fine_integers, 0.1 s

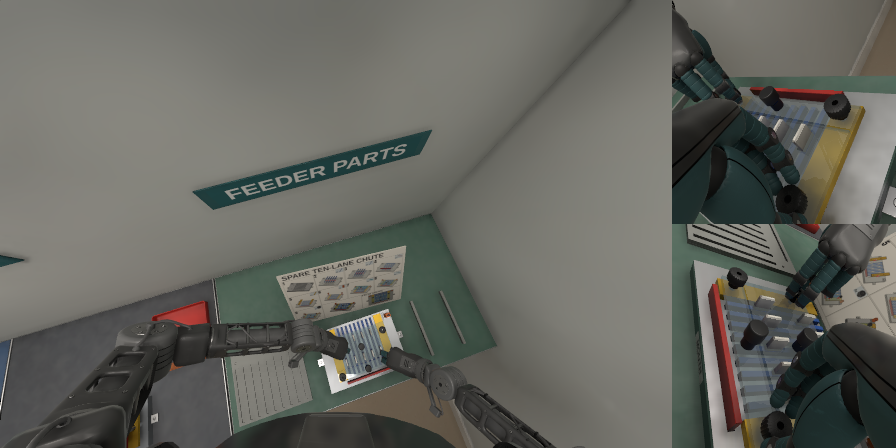R 72 -197 60, 1 0 -100, 36 93 0, 25, tips 15 26 124, 23 66 125, 6 65 125, -10 43 56. L 110 5 59, 0 1 -100, 35 94 0, 23, tips 15 -26 124, 24 -65 125, 6 -65 125, -10 -42 56. Base. Head 0 69. Camera 216 0 992, 36 0 -93, 0 -100 0
7204,-19723,5987,5680,30823,41,2455,1524,2612,12448,2318,6597,12501,616,6537,12460,-994,4284,5572,11014,513,5946,-5602,-30889,-84,2329,1538,-2647,12415,2447,-6473,12478,598,-6478,12458,-1030,-4217,5628,0,0,0,4,12005

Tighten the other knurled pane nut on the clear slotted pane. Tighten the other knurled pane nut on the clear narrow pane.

7188,-19921,5987,-169,31433,37,3247,1524,2212,12448,2317,6996,12508,613,6979,12467,-994,3984,6172,10924,614,5946,259,-31467,-101,3034,1538,-2347,12415,2447,-6916,12492,598,-6903,12481,-1030,-4017,6228,5,-14,-2,16,11975
